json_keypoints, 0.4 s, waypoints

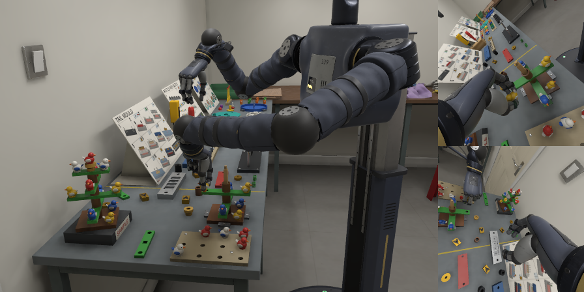R 420 -301 1131, 0 0 -100, 88 47 0, 38, tips 15 20 124, 24 73 125, 6 73 126, -10 41 66, -21 39 60. L 470 -31 929, 0 0 -100, 44 90 0, 15, tips 15 -30 124, 24 -61 125, 6 -60 125, -10 -43 56, -22 -42 51. Base. Camera 717 947 1374, -28 -91 -31, -95 30 -3
{"right": {"points": [420.2, -300.7, 1251.1, 394.2, -314.2, 1131.2, 445.2, -287.3, 1131.0], "thumb": [14.8, 20.3, 124.3], "index": [24.0, 72.7, 125.4], "middle": [6.4, 73.2, 125.6], "ring": [-9.8, 40.5, 66.0], "little": [-21.4, 38.6, 59.6]}, "left": {"points": [470.1, -31.2, 1048.9, 477.7, -15.1, 928.9, 462.0, -46.9, 928.9], "thumb": [15.1, -30.2, 124.0], "index": [23.8, -61.3, 125.1], "middle": [5.9, -60.0, 125.4], "ring": [-10.2, -43.1, 55.9], "little": [-21.8, -41.6, 51.1]}, "base": [0.0, 0.0, 0.000]}

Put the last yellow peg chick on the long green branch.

{"right": {"points": [420.1, -300.8, 1251.2, 394.0, -314.4, 1131.3, 445.3, -287.2, 1131.1], "thumb": [14.9, 19.5, 124.3], "index": [24.1, 73.4, 125.4], "middle": [6.5, 73.6, 125.5], "ring": [-9.8, 40.6, 66.2], "little": [-21.1, 38.6, 59.6]}, "left": {"points": [460.1, -58.0, 1050.1, 466.7, -49.6, 930.2, 452.5, -64.3, 930.1], "thumb": [15.4, -41.1, 121.0], "index": [23.1, -56.8, 124.4], "middle": [5.6, -54.5, 123.3], "ring": [-10.3, -43.4, 55.7], "little": [-21.4, -41.6, 51.1]}, "base": [-0.1, 0.0, 0.000]}
